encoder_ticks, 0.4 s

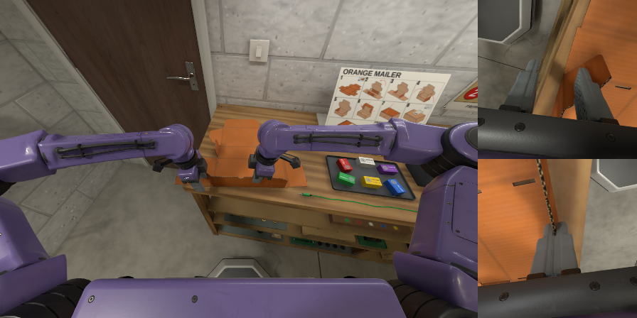R joints 110 38 71 116 -53 -82 9, 419 -63 67, 1 14 -99, -100 2 0, 3. L joints 116 51 63 123 -53 -82 0, 408 134 61, -1 -14 -99, 100 0 -1, 44. Torso joints 709. Base. Head 0 52. Camera 125 0 558, 61 0 -79, 0 -100 0
3303,2477,2853,3373,1448,1112,2149,3,3366,2623,2768,3452,1450,1118,2050,44,709,0,0,2048,2048,2641

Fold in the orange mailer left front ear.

3301,2477,2855,3372,1451,1111,2141,0,3336,2467,2802,3356,1458,1153,2091,44,709,0,0,2048,2049,2639
